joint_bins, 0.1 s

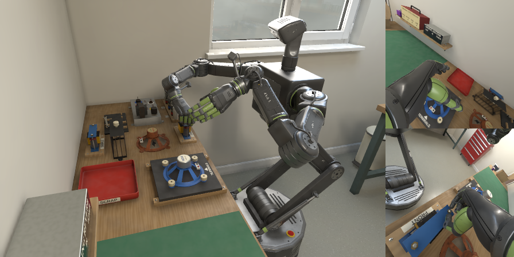R joints 89 38 -90 84 124 -77 -73, 462 -111 88, 0 0 -100, -43 90 0, 7, tips 18 32 106, 18 63 108, 6 44 74, -10 40 66, -21 39 59. L joints 81 48 -50 131 42 -103 133, 499 173 322, 66 -51 -56, -61 -80 1, 96, tips 15 12 123, 21 -106 124, 4 -106 125, -13 -107 122, -28 -104 102. Torso joints 317. Base. Camera 751 971 698, -25 -84 -49, -96 28 2

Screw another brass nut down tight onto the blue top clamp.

127 114 130 111 127 100 93 1 128 128 128 128 127 128 128 128 128 128 128 128 128 128 128 128 128 128 128 128 128 128 255 128 128 128 128 128 128 128 128 128 128 128 128 128 128 128 128 128 128 128
